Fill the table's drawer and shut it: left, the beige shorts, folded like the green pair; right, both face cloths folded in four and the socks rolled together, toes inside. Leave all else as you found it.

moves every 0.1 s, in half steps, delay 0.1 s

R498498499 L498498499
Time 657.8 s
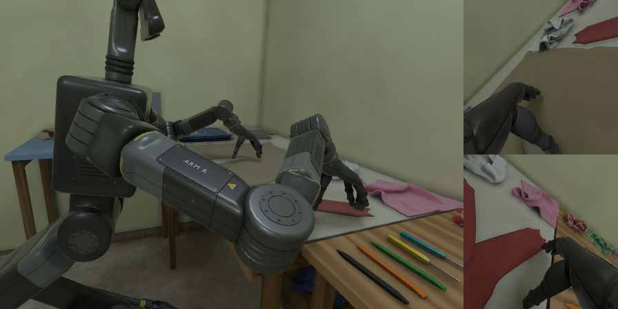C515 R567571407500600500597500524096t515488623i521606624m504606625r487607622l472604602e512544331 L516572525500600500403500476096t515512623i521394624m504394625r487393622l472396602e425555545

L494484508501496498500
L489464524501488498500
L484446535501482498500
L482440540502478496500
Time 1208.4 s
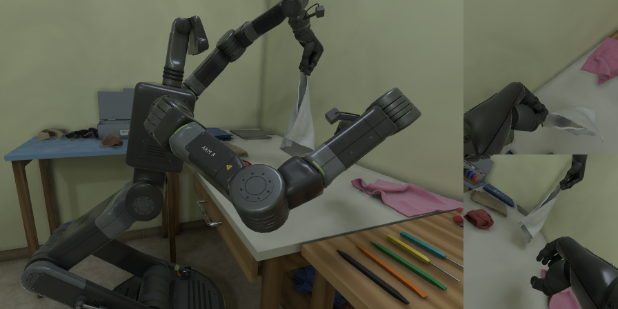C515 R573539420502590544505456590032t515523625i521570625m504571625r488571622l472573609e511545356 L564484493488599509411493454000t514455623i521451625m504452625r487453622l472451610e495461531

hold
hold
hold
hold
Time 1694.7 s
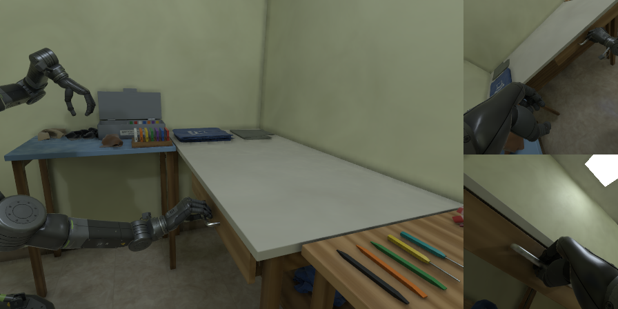C515 R481601447588534534531406512000t514543623i522549625m504548624r487547622l473555609e380575379 L346530514500600500404500472032t515476624i521430625m504430626r488430622l472428609e268513555

R505496502
R504496502
R504496502
R504496502
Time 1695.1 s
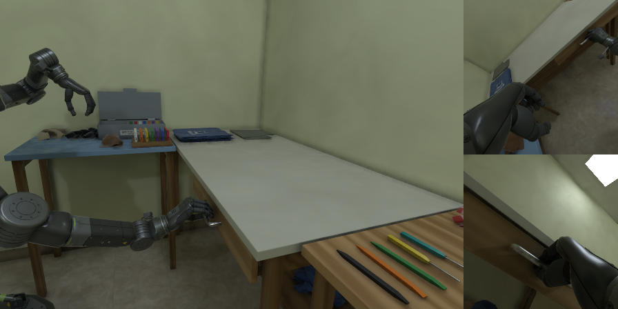C515 R482601448588534534531406512000t514543623i522549625m504548624r487547622l473555609e380574381 L346530515500600500404500472032t515476624i521430625m504430626r488430622l472428609e268513555

R506496501
R508496501
R510496502
R501498498500500500500
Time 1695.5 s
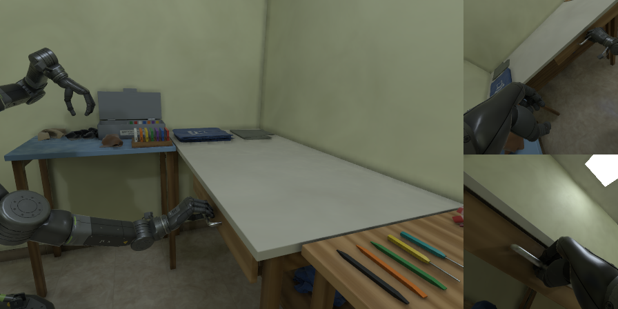C515 R482601448588534535531406512000t514542623i522548625m504548624r487547622l473555609e381573382 L346530514500600500404500472032t515476624i521430625m504430626r488430622l472428609e268513555

hold
hold
hold
hold
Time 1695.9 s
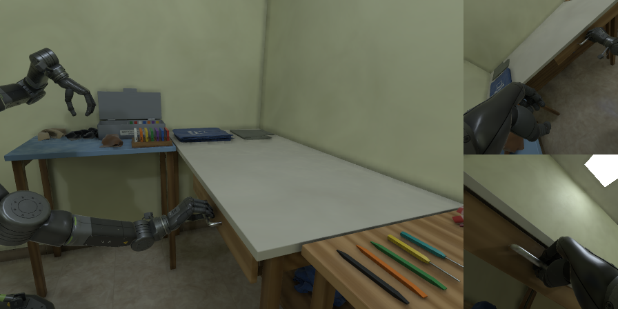C515 R482601448588533535531406512000t514542623i522548625m504548624r487547622l473555609e380574382 L347531515500600500404500472032t515476624i521430625m504430626r488430622l472428609e268513555

hold
R498496499l500501500
Rt503510496i499498499m500503501r499505501l499505501
R496496498t502493500i500511501m500510501r499513501l498513501
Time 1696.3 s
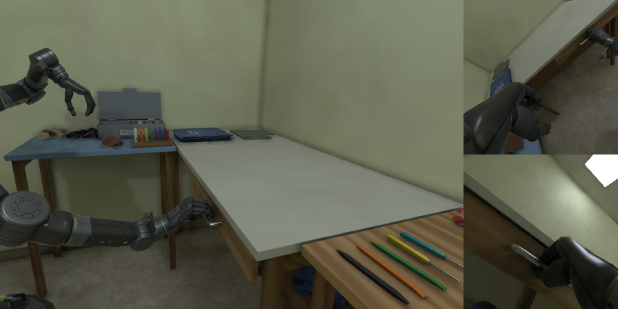C515 R482601448588533535531406512000t514542623i522548625m504548624r487547622l473556609e380574382 L347531515500600500404500472032t515476624i521430625m504430626r488430622l472428609e268513555

Rt501480501i500521501m499521501r499522501l499514501
R495498496t501477502i501523501m500517501r500520499l500514500
Rt500483501i500521501m500512501r501513499l501510500
R500498496t500493500i499519500m501513501r501510499
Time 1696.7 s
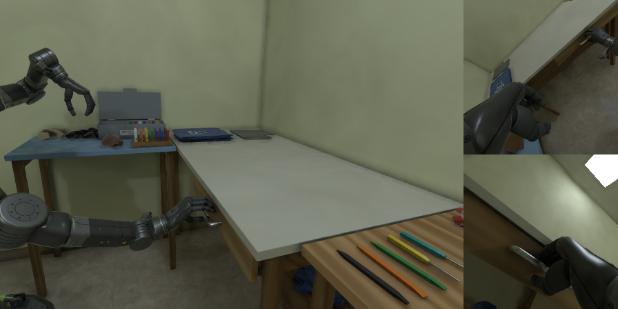C515 R481601448588533535531406513027t515523625i522563624m504565624r487570622l472572610e380574381 L346530515500600500404500472032t515476624i521430625m504430626r488430622l472428609e268513555

R499498497t500499500i499517501m501513501r501504500
R499498497i499516501m500513501
R499496497i499514501
Rm500507501r500499500
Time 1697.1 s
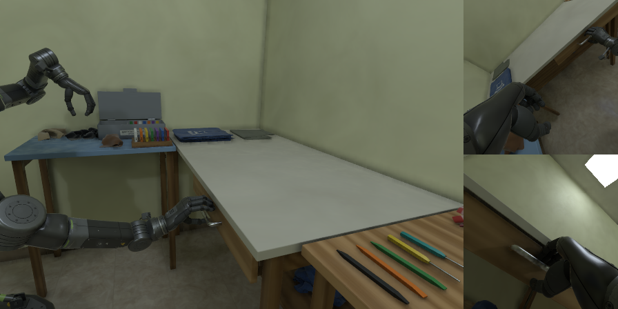C515 R480601447588533535531406513040t515519625i520574624m504576624r488575622l472576610e380575379 L346530514500600500404500472032t515476624i521430625m504430626r488430622l472428609e268513555

R502496496i500510501
Rm500503502
Ri501507502
Ri501506502m500501502
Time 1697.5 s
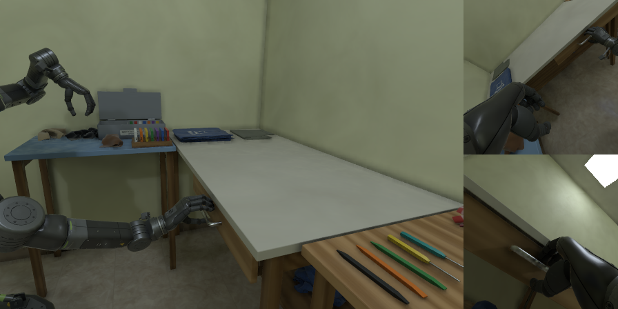C515 R480601447588533535531406512043t515520625i520578625m504578625r488575622l472576610e380575378 L346530514500600500404500472032t515476624i521430625m504430626r488430622l472428609e268513555

Ri501505502m499500501
Ri501505501m499500500
Ri501505501m499499500
Ri501505500
Ri501504501m500497500
Ri501504500
R499500497498500504500m501498499
R495498498i500504500
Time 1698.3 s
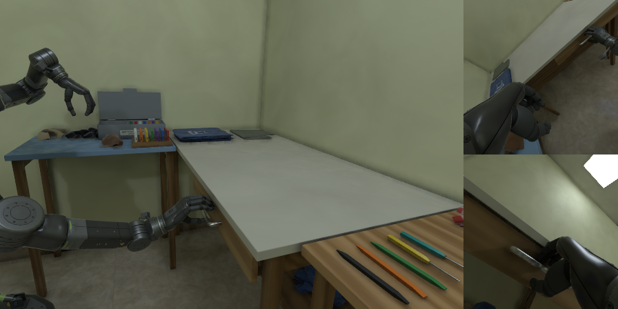C515 R480600447588533535530405512041t515520625i521576626m504575626r488575622l472576610e380575378 L346530514500600500404500472032t515476624i521430625m504430626r488430622l472428609e268513555

R491496496i500503500
R489494495i500501500
R488496492i500497500
R488494492i500496500
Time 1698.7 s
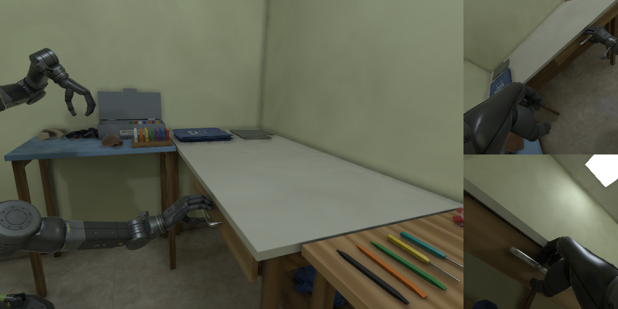C515 R479600447587534535532406513042t515520625i521579626m504574625r488575622l472576610e379576375 L347531515500600500404500472032t515476624i521430625m504430626r488430622l472428609e268513555

R487494494499500502500i500496500
R488494492
R488496492
R489494495
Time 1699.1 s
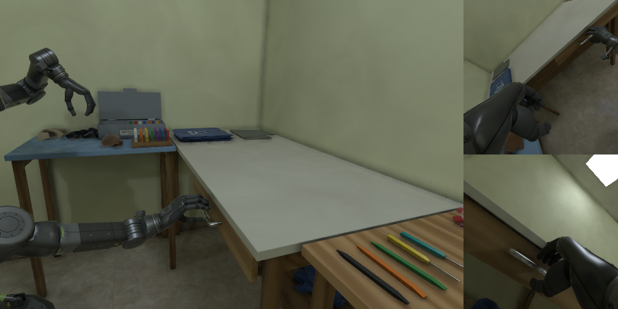C515 R476599446587535534533406513040t515520625i521575626m504574625r488575622l472576610e378578371 L346530515500600500404500472032t515476624i521430625m504430626r488430622l472428609e268513555

R489494495
R487494494
R488494492
R489492495
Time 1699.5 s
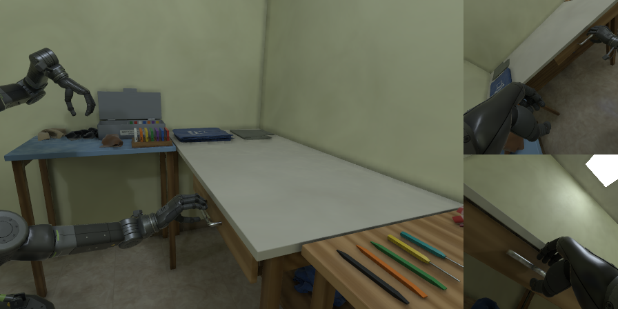C515 R474599445587535534533406513040t515520625i521574626m504574625r488575622l472576610e377579368 L346530515500600500404500472032t515476624i521430625m504430626r488430622l472428609e268513555

R489494495
R487494494
R488494492
R490492493
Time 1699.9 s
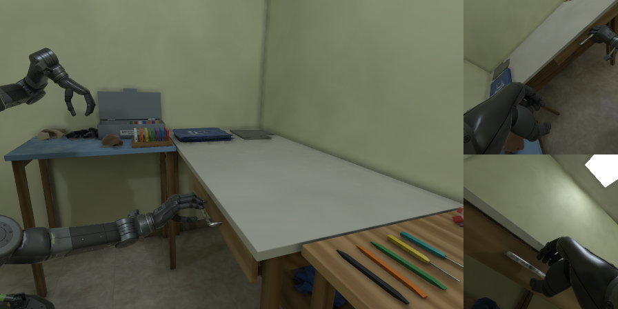C515 R472598444587535534533406513040t515520625i521574626m504574625r488575622l472576610e375580366 L346530515500600500404500472032t515476624i521430625m504430626r488430622l472428609e268513555

R489494495
R489494495
R487494494
R488494492
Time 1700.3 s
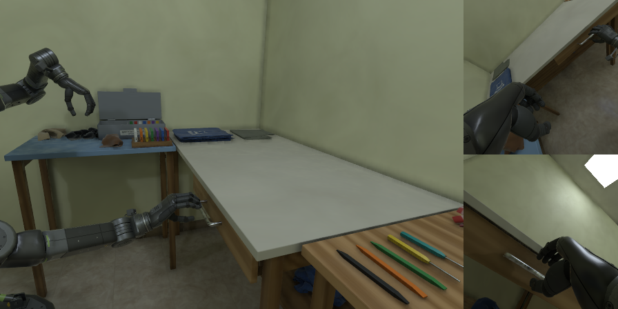C515 R470597443587535534533406513040t515520625i521574626m504574625r488575622l472576610e374581363 L346530515500600500404500472032t515476624i521430625m504430626r488430622l472428609e268513555

R490494493
R489494495
R487494494
R487494494
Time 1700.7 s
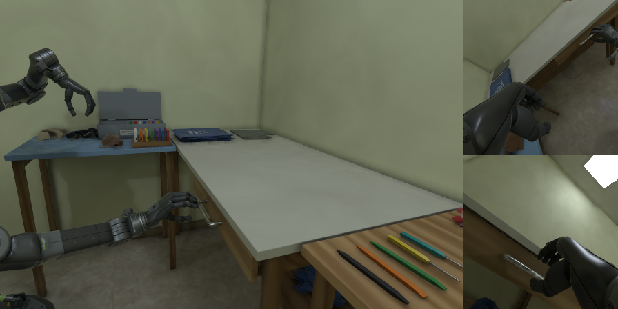C515 R467596442587535534533406513040t515520625i521574626m504574625r488575622l472576610e373582361 L346530514500600500404500472032t515476624i521430625m504430626r488430622l472428609e268513555

R489494495
R492494494e501498492
R495496496e502496495
Re503498499
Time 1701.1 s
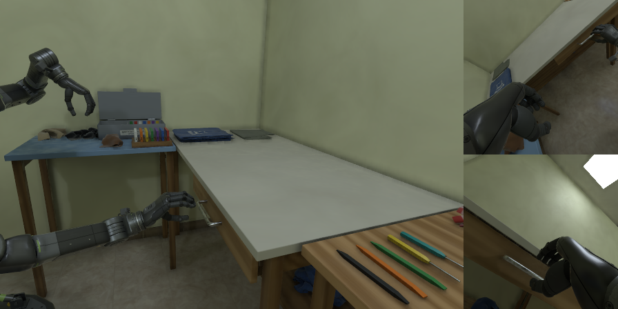C515 R465596441587535534533406513040t515520625i521574626m504574625r488575622l472576610e372582359 L346530515500600500404500472032t515476624i521430625m504430626r488430622l472428609e268513555

hold
hold
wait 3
R496496498
hold
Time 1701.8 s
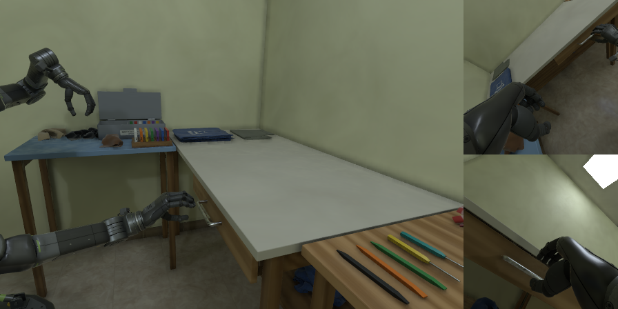C515 R465595441587535534533406513040t515520625i521574626m504574625r488575622l472576610e373582358 L346530514500600500404500472032t515476624i521430625m504430626r488430622l472428609e268513555

R499498497
hold
R499498497t500498500i500502500m500502501r500502500l500503499 Lt500503500i500497500m500497500r500497500l500497500
R490494493501502503500t500492500i500508500m500508501r500508500l500508499 Lt500508500i500492500m500492500r500492500l500492500
R482492487500502504500t500487500i500513500m500513500r500513500l500513499 Lt500513500i500487500m500487500r500488500l500487500
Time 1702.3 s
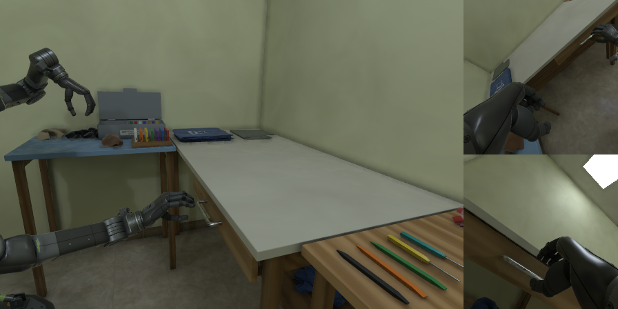C515 R465595441587535534533406513040t515519625i521575626m504575625r488575622l472577609e372582358 L346530514500600500404500472033t515477624i521429625m504429626r488429622l472427609e268513555

R479492484498500504500t500483500i500516500m500516500r500515500l501512499 Lt500516500i500484500m500484500r500486500l500484499
R480490482498500504500t500482500i500516500m500517500r500516499l501511497 Lt500518500i500483500m500483500r500484500l500485497
R477490483498500504500t500484499i499513499m500517499r500516500l500511496 Lt500518500i500483500m500483500r500485500l500486495
R477490483498500504500t500487498i499509499m500513499r500514500l499510495 Lt500516499i500484499m500483500r500481500l500487494
